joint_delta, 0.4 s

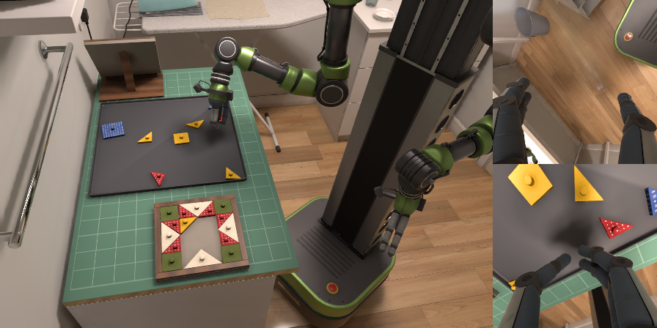R joints 47 -14 124 41 -99 111, 332 -385 68, 1 2 -100, -84 -54 -2, 10, tips 0 -14 145, 12 13 147, -12 13 147. L joints -10 -43 135 0 -109 28, 212 239 21, 37 24 -90, -89 -20 -41, 126, tips 0 75 145, 12 -74 147, -12 -74 147. Torso joints 658. Base. Camera 895 369 870, -47 -50 -73, -76 64 5

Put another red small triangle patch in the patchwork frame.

R639483482483544489499t500501500i500500500 B500500500
